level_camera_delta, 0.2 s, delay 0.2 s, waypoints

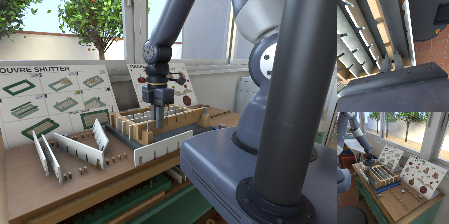R -33 218 581, 0 100 0, 65 0 -76, 12. Base. Camera 317, 0 29 96, 100 -2 0

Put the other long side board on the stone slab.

R499520500500500500488 B500500500
